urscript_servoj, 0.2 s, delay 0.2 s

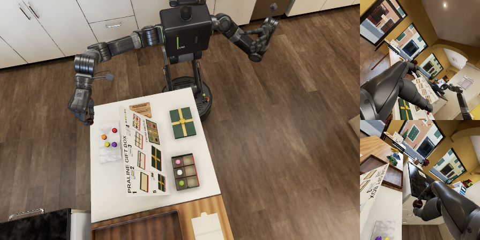R joints 126 59 -81 65 64 -74 22, 611 -537 1207, 32 -16 -94, 87 -34 35, 12, tips 15 29 125, 15 66 126, 7 45 64, -10 42 58, -22 42 52. L joints 36 45 31 133 99 -61 80, 358 229 1231, 9 -99 6, -96 -10 -25, 96, tips 15 12 123, 21 -106 124, 4 -106 125, -13 -107 122, -28 -104 102. Torso joints 207. Base. Camera 1044 -218 1940, -43 6 -90, 21 98 -4
servoj([2.2003, 1.0303, -1.4138, 1.1310, 1.1109, -1.2965, 0.3911]) # right
rq_move(224) # right
set_thumb([0.015, 0.029, 0.125]) # right
set_index([0.015, 0.066, 0.126]) # right
set_middle([0.007, 0.045, 0.064]) # right
set_ring([-0.010, 0.042, 0.058]) # right
set_little([-0.022, 0.042, 0.052]) # right
servoj([0.6212, 0.7839, 0.5335, 2.3177, 1.7241, -1.0715, 1.3919]) # left
rq_move(0) # left
set_thumb([0.015, 0.012, 0.123]) # left
set_index([0.021, -0.106, 0.124]) # left
set_middle([0.004, -0.106, 0.125]) # left
set_ring([-0.013, -0.107, 0.122]) # left
set_little([-0.028, -0.104, 0.102]) # left
set_torso([0.207])
set_base([0.000, 0.000, 0.0000])

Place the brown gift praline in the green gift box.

servoj([2.1940, 1.0384, -1.4121, 1.1172, 1.1185, -1.2852, 0.3773]) # right
rq_move(255) # right
set_thumb([0.015, 0.038, 0.123]) # right
set_index([0.016, 0.058, 0.124]) # right
set_ring([-0.010, 0.041, 0.059]) # right
set_little([-0.021, 0.041, 0.053]) # right
servoj([0.6343, 0.7929, 0.5103, 2.3304, 1.7064, -1.0598, 1.4120]) # left
set_base([-0.002, 0.064, -0.0168])
